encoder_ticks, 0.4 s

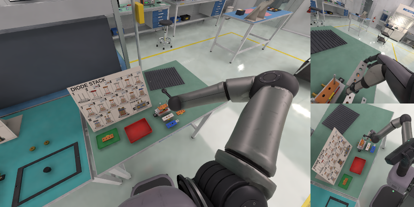R joints 128 53 25 122 46 71 -12, 490 -281 137, 46 9 -88, 20 -98 1, 56, tips 13 -8 104, 12 83 105, 6 38 53, -9 36 47. Torso joints 807. Base. Head -18 52. Camera 121 -25 673, 59 -19 -79, -31 -95 0
3506,2648,2331,3440,2572,2858,1906,56,13,-8,104,12,83,105,6,38,53,-9,36,47,807,0,0,2048,1843,2640

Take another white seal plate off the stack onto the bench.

3382,2690,2280,3337,2423,2754,1954,41,13,8,107,13,68,107,6,38,52,-9,36,47,805,0,0,2048,1843,2638
